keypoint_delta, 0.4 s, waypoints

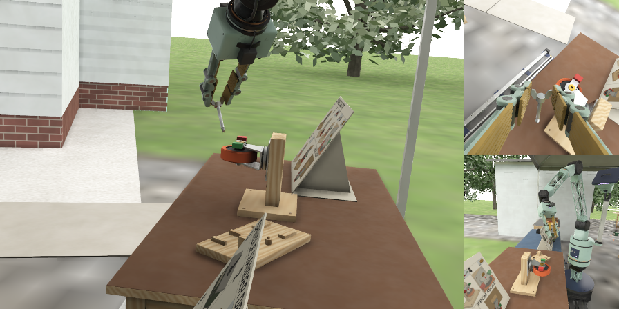R -23 141 1271, -21 73 65, 91 -10 40, 40. Base. Camera 450, 2 22 98, 100 -7 0

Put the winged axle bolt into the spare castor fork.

R557579590521405581512418547 B500500500
